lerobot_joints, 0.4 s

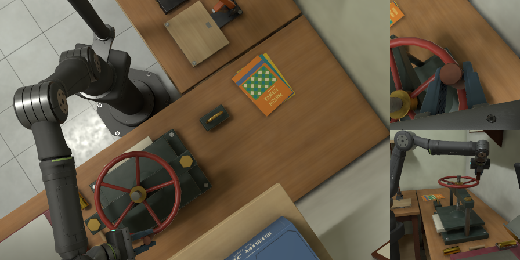R joints -22 32 58 45 91 88, 510 370 344, -29 64 -71, 91 41 0, 24. Camera 253 457 1328, -7 -2 -100, -18 98 0
{"j1.pos": -22.3, "j2.pos": 32.5, "j3.pos": 58.1, "j4.pos": 44.8, "j5.pos": 91.0, "j6.pos": 88.3, "grip.pos": 22}

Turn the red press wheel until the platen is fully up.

{"j1.pos": -31.9, "j2.pos": 26.9, "j3.pos": 66.4, "j4.pos": 44.9, "j5.pos": 81.4, "j6.pos": 94.0, "grip.pos": 0}
